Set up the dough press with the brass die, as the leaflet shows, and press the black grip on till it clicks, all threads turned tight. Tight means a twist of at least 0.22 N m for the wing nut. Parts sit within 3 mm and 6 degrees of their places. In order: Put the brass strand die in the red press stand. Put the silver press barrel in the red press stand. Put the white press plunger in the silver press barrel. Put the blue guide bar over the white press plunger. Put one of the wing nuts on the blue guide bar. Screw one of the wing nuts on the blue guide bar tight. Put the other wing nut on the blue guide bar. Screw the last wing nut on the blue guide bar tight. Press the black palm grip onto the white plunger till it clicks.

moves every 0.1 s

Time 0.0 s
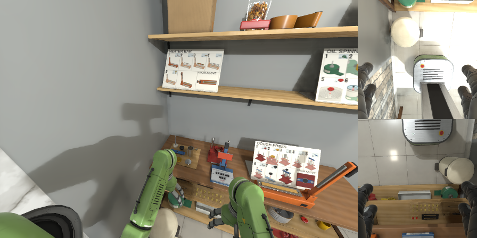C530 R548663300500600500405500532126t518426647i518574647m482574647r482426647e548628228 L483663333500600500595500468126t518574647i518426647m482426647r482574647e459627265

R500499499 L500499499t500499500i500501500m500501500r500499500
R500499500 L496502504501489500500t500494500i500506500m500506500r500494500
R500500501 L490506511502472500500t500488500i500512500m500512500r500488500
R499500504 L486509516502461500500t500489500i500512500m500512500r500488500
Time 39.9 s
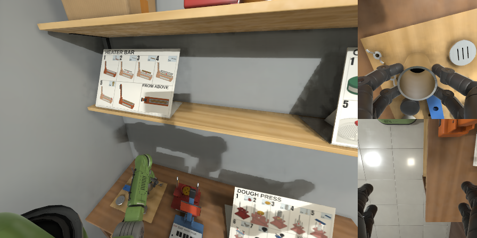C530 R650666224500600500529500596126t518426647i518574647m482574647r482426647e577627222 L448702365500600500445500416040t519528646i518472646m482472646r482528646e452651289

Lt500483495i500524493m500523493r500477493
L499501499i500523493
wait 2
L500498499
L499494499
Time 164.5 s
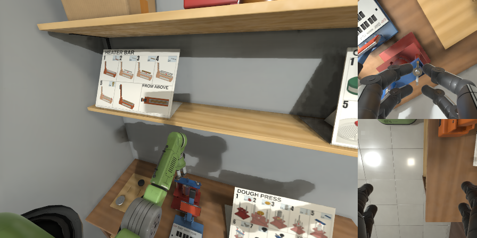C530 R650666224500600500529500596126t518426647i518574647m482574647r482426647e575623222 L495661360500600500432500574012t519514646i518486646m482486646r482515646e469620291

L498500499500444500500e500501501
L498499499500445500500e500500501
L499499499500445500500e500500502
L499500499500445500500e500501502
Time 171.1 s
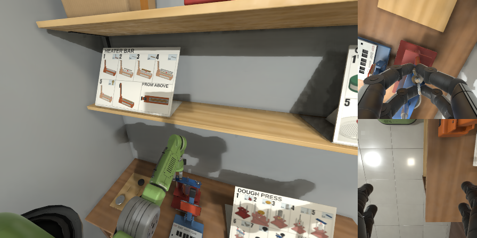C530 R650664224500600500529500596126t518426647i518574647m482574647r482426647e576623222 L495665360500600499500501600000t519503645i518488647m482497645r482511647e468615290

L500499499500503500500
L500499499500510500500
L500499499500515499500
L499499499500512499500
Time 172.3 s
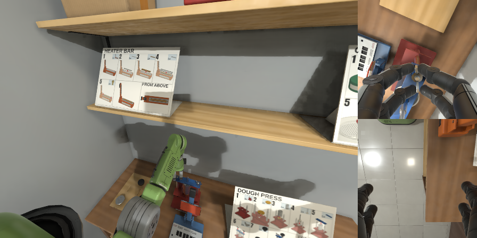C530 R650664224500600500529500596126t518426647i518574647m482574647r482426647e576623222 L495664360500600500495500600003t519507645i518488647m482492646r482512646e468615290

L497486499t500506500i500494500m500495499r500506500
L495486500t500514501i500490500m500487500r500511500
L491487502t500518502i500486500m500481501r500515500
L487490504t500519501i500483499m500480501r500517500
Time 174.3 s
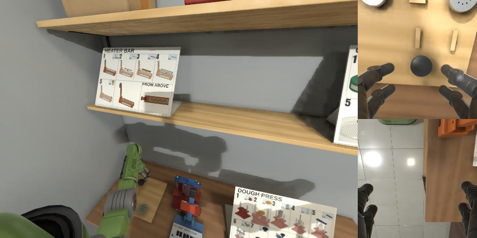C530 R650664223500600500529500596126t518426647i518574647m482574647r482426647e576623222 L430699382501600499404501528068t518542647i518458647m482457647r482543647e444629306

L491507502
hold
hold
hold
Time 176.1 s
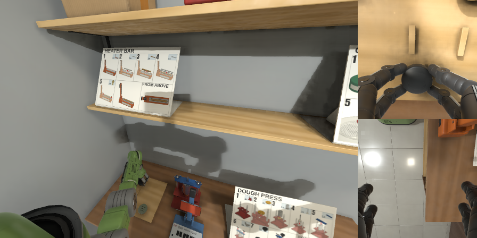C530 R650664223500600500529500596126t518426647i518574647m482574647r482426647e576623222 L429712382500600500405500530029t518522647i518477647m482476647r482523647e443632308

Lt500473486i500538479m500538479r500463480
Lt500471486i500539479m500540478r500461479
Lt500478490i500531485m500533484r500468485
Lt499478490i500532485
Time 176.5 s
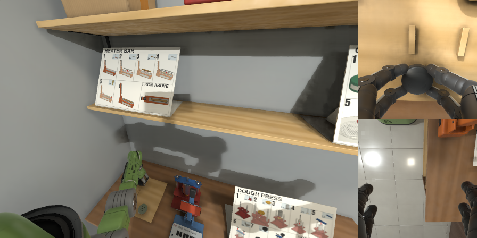C530 R650664224500600500529500596126t518426647i518574647m482574647r482426647e576623222 L429713382500600500405500530024t519520645i518479645m482478645r482521645e443633308

Lm500533484
L500497499
L500494499
L499489500
L499487499
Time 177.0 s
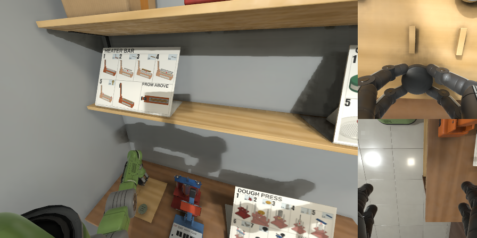C530 R650664223500600500529500596126t518426647i518574647m482574647r482426647e576623222 L429710382500600500404500530024t519520645i518479645m482478646r482521645e443632307

L500486499
L500487499
L500490499
L500496499
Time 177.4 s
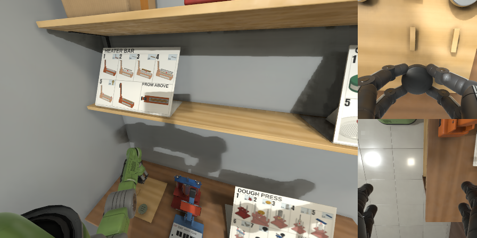C530 R650664224500600500529500596126t518426647i518574647m482574647r482426647e576623222 L429705382500600500404500530024t519520645i518479645m482478646r482521645e443632307

hold
hold
L505489498
L512476497
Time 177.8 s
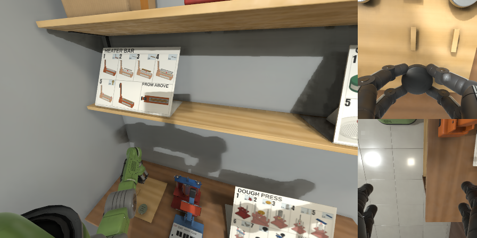C530 R650664223500600500529500596126t518426647i518574647m482574647r482426647e576623222 L430704382500600500405500530024t519520645i518479645m482478646r482521645e444631306

L523469497t499476489i501534483m501535482r501466483
L533467495t499473487i501538480m501539479r501462480
L540467494499501500500t499470484i501542475m501543474r501458475
L545468494t499469483i501543474m501545473r501457474
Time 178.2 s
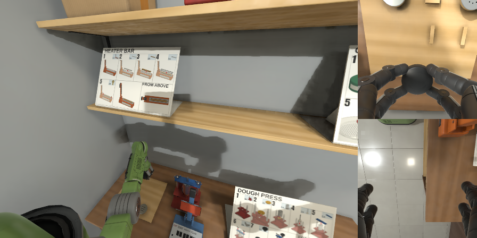C530 R650664224500600500529500596126t518426647i518574647m482574647r482426647e576623222 L443690380500600501405499530023t519519645i518480645m482479645r482521645e450630303

L547468494i501543474m501545473r501457474
L547468494i501543474m501544473r501457474
L547468494
L547469493
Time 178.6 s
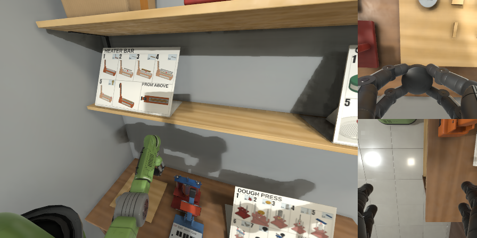C530 R650664224500600500529500596126t518426647i518574647m482574647r482426647e576623222 L463676378499600500405499530023t519519645i518480645m482479645r482520645e457626301

L547469493
L547470492
L547470489
L547472486
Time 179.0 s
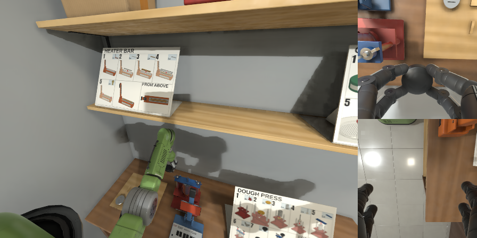C530 R650664223500600500529500596126t518426647i518574647m482574647r482426647e576623222 L483663374499600500405499530023t519519645i518480645m482479645r482520645e466620301

L546475483t499472486i501539478m501541477r501460478
L545478480t499473487i501538479m501540478r501461479
Re500501500 L541482479t499472486i501539478m501541477r501460478e516483492
L535485481t499475488i501536481m501537480r501464481
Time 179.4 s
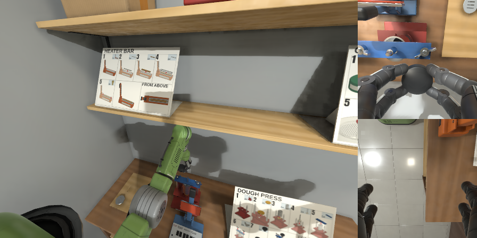C530 R649665223500600500529500596126t518426647i518574647m482574647r482426647e575624222 L503655366499600500405499530023t519519645i518480645m482479645r482521645e473614299

L527488485t499476489i501535483m501536482r501465483
L519492488t499478490i502531485m502533484r502468485
Re500501500 L509495494i502531485m502533484r502468485e504494498
Re501502500 Li502532485m502533484r502468484e501495499
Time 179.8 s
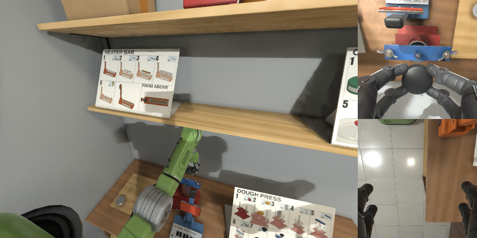C530 R649666224500600500529500596126t518426647i518574647m482574647r482426647e575625222 L512652362499600500405500530024t519519645i518480645m482479646r482521645e477612297

Li502532485m502533484r502468484
Li502532485m502533484r502468484
Li502532485m502533484r502468484
Li502532485m502533484r502468485
Li502532485m502533484r502468485
L498499499i502532485m502533484r502468484
Li502532485m502533484r502468484
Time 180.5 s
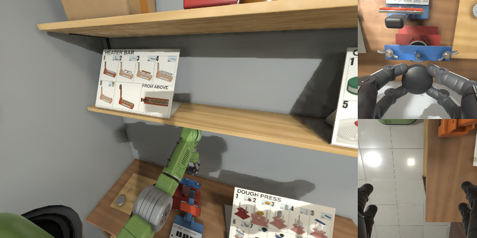C530 R649666224500600500529500596126t518426647i518574647m482574647r482426647e576625222 L512652362500600500405500530024t519519645i518480645m482479646r482521645e477611297

Li502532485m502533484r502468484
Li502532485m502533484r502468485
Li502532485m502533484r502468485
L497500496t498478490i502532485m502533484r502468484
L495501489i502532485m502533484r502468484
L494501486i502532485m502533484r502468484
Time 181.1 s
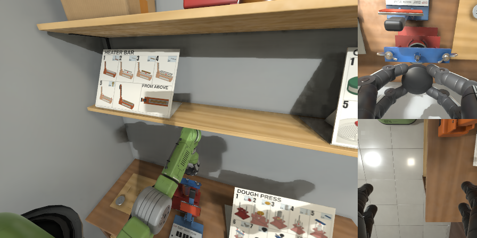C530 R649666223500600500529500596126t518426647i518574647m482574647r482426647e576625222 L511652359500600500405500530024t519520645i518480645m482479646r482521645e476612294

L495501487i503531485m502533484r503468485
L496501491i503531485m503533484r503468485
L497502494i503531485m503533484r503468484
L498501497i503531485m503533484r503468484
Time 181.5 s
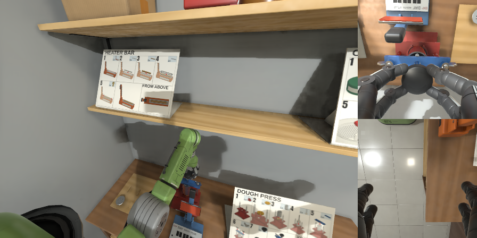C530 R650666224500600500529500596126t518426647i518574647m482574647r482426647e576625222 L510653356500600500405500530024t519520645i518480645m482478646r482521645e475614291

Li503531485m503533484r503468485
L499502499i503531485m503533484r503468485
L498504499i503531485m503533484r503468484
L498506499i503531485m503533484r503468484
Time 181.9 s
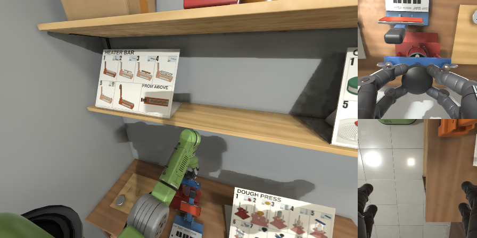C530 R649666224500600500529500596126t518426647i518574647m482574647r482426647e576625222 L510654355500600500405500530024t519520645i518480645m482478646r482521645e474614291

L498506499i503531485m503533484r503468484
L499505499i503531485m503533484r503468485
L499504499i503531485m503533484r503468485
L499503499i503531485m503533484r503468484
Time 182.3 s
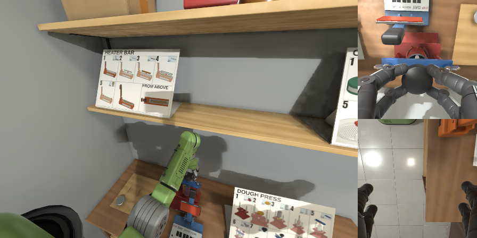C530 R650666224500600500529500596126t518426647i518574647m482574647r482426647e576625222 L510657355500600500405500530024t519520645i518480645m482478646r482521645e474616291

Li503531485m503533484r503468484
Li503531485m503533484r503468484
Li503531485m503533484r503468485
Li503531485m503533484r503468485
L499501499i503531485m503533484r503468484
L499504499i503531485m503533484r503468484
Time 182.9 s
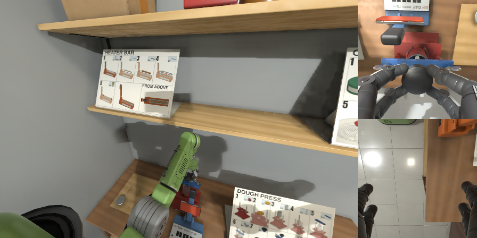C530 R650666224500600500529500596126t518426647i518574647m482574647r482426647e576625222 L510658355500600500405500530024t519520645i518480645m482478646r482521645e474617291

L498506499i503531485m503533484r503468484
L498509499t499475488i503536482m503537480r503464481
L498510500t499472486i503540478m503541476r503460477
L498512500t499469483i503543474m503545472r503457473
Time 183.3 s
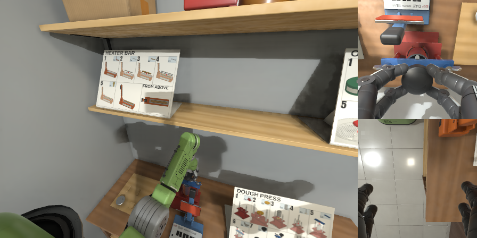C530 R650666224500600500529500596126t518426647i518574647m482574647r482426647e576625223 L510658356500600501405500530023t519519645i518480645m482479645r482520645e474618292

L498513499i503543474m503545473r503457474
L498513499i500543474m500544473
Lt499470484r500457474
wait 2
L498509499
L498505499
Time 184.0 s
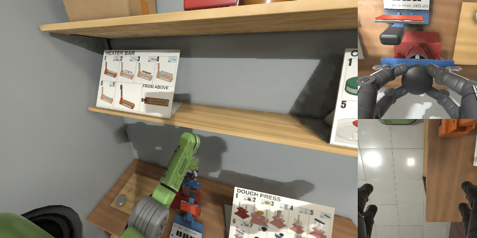C530 R650666224500600500529500596126t518426647i518574647m482574647r482426647e576625223 L510658356500600501405500531023t519519645i518480645m482479645r482520645e474618292

L498502499
L498499499
L498495499
L499491498
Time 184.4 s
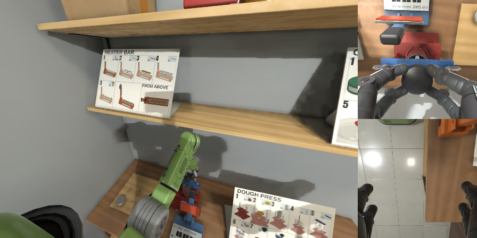C530 R650666224500600500529500596126t518426647i518574647m482574647r482426647e576625222 L510658355500600499405500530023t519519645i518480645m482479645r482520645e474617291

L499489498t499473486i500540477m500541477r500460477
L499491499t499478490i500533484m500534483r500467484
L498494499t499479491i500532485m500533485r500468485
hold
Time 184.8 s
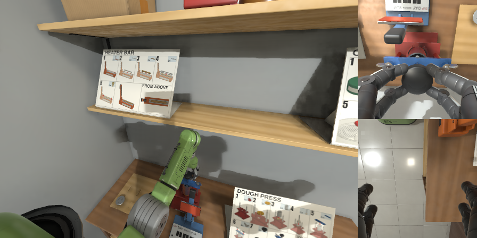C530 R649666224500600500529500596126t518426647i518574647m482574647r482426647e576625222 L510654355500600500405500530023t519519645i518480645m482479645r482521645e474615291

Lm500533484
hold
L499500499
L499504499
L499507499
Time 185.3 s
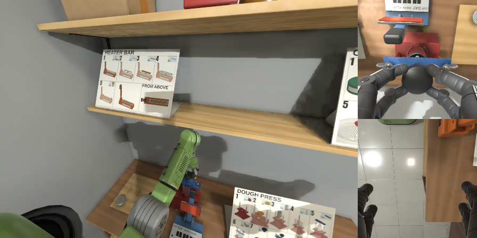C530 R649666224500600500529500596126t518426647i518574647m482574647r482426647e576625222 L510655355500600500405500530024t519519645i518480645m482479646r482521645e474615291

L498508499
L498506499t499475488i500536481m500537481r500463481
L499503499t499477489i500534482m500535482r500466482
Lt499473487i500538479m500539479r500462479
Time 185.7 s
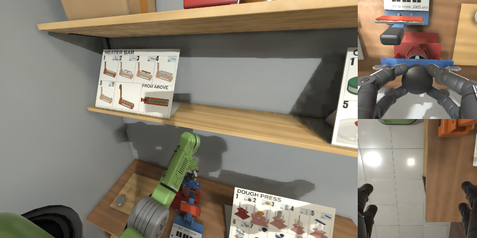C530 R649666223500600500529500596126t518426647i518574647m482574647r482426647e576625222 L510658355500600500405500530023t519519645i518480645m482479646r482521645e474617290

Lt499478490i500532484m500533484r500468484
hold
Lt499482492i500527488m500527488r500473488
Lt500494498i500510497m500510497r500490497
Lt500501500i500500501m500500501r500500501
Lt500501500i500499500m500499500r500501500
Lt500501500i500499500m500499500r500501500
Lt500501499i500498499m500498499r500501499
Lt499506500i500494500m500495500r500505500
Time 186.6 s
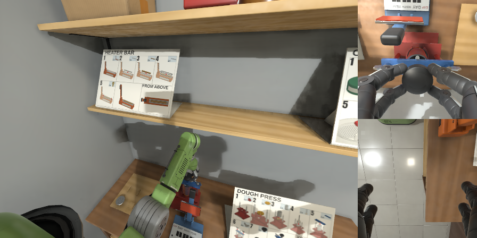C530 R650666224500600500529500596126t518426647i518574647m482574647r482426647e576625222 L510658355500600500405500530029t520522645i518477646m482476646r482524646e474617291

Lt499511501i500489500m500490500r500510500
Lt499511502i500490501r500511501
Lt499506501i500494501m500495501r500506501
Lt500501500r500501500
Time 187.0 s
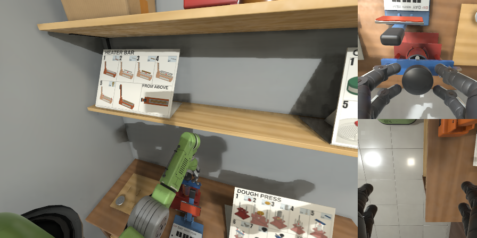C530 R650666224500600500529500596126t518426647i518574647m482574647r482426647e576625222 L510658355500600500405500530050t519533647i518466647m482467647r482534646e474617291

Lr500499500
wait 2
L496487501
L492477502
L486478503
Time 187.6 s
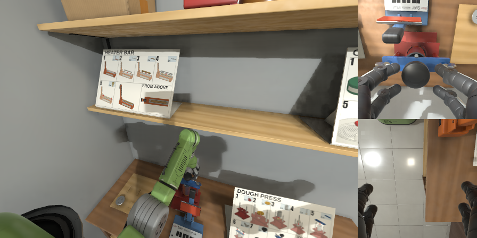C530 R649666224500600500529500596126t518426647i518574647m482574647r482426647e576625222 L509653356500600500405500531050t519533646i518466647m482467647r482533646e474614291

L479486505
L470494508
L463499511
L456503514
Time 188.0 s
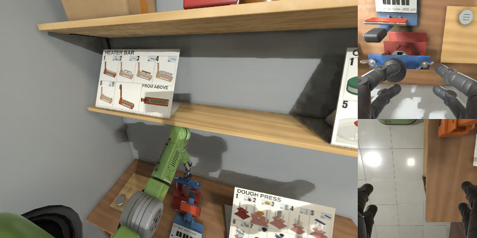C530 R649666224500600500529500596126t518426647i518574647m482574647r482426647e576625222 L497650360500600500405500531050t519533646i518466647m482467647r482533646e469611292

L452505516
L454506515
L460505512
L468503509501500500500
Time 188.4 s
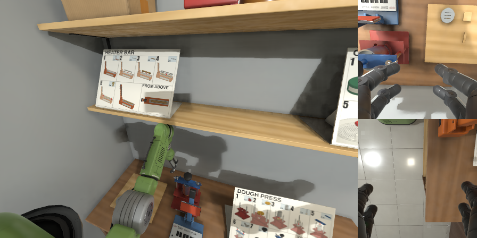C530 R650666224500600500529500596126t518426647i518574647m482574647r482426647e576625222 L480652365500600499405501530050t519533646i518466647m482467647r482533646e463612294

L477502507
L487501503
hold
hold
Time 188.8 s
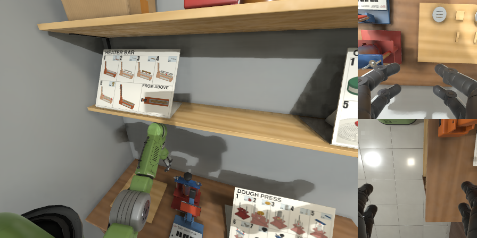C530 R650666224500600500529500596126t518426647i518574647m482574647r482426647e576625222 L472653368501600500405501531050t519533646i518466647m482467647r482533646e460612295

hold
hold
hold
hold
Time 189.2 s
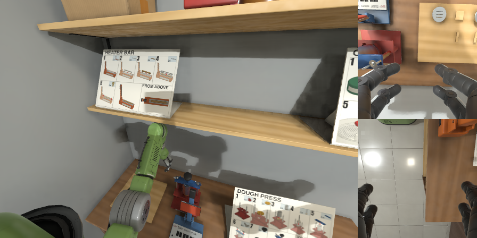C530 R650666224500600500529500596126t518426647i518574647m482574647r482426647e576625222 L472653368500600500405500531050t519533646i518466647m482467647r482533646e460612295

hold
hold
hold
hold
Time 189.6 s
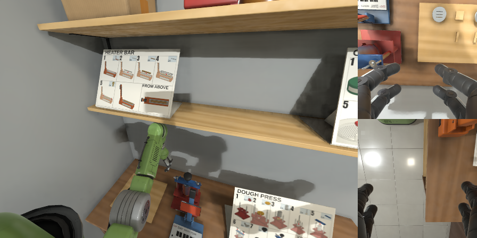C530 R650666224500600500529500596126t518426647i518574647m482574647r482426647e576625222 L472653368500600500405500531050t519533646i518466647m482467647r482533646e460612295

done
